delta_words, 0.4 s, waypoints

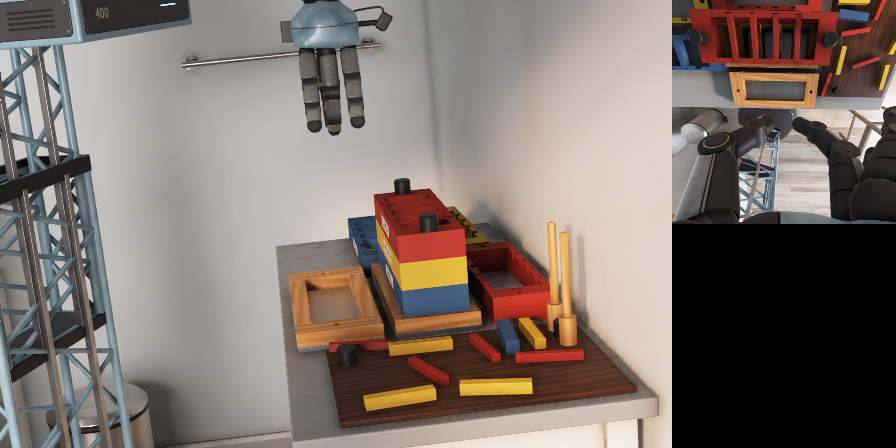R -25 213 1558, 0 100 0, 5 0 -100, 23, tips 0 -24 176, 30 124 157, 0 21 178, -30 125 157. Base. Camera 537, -2 24 97, 100 9 0

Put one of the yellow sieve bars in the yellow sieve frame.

R right 64 up 13 near 136 tipaway 0 open 1t500500500i500500500m500500500 B500500500
